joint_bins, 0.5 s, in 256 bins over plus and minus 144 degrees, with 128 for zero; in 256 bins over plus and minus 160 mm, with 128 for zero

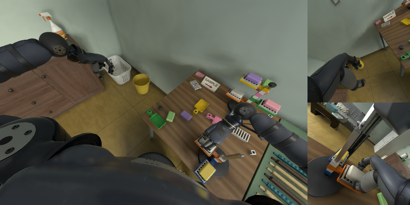R joints 40 57 -61 111 106 -91 -99, 307 -212 910, -11 8 -99, -81 57 13, 43, tips 16 19 124, 24 77 125, 6 77 125, -10 43 56, -22 42 51. L joints 75 96 -73 122 87 -54 13, 436 390 1088, -1 -3 -100, -96 27 0, 39, tips 15 -20 124, 24 -74 126, 6 -73 125, -10 -40 66, -21 -39 59. Torso joints 769. Base. Head 18 57. Camera 115 22 1466, 51 17 -84, 31 -95 0

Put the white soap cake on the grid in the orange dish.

129 129 129 129 129 127 129 143 127 120 128 128 134 128 128 134 128 128 127 130 128 128 129 120 114 123 117 134 139 123 102 128 128 128 128 128 128 128 128 128 128 128 128 128 128 128 128 128 128 128 128 128
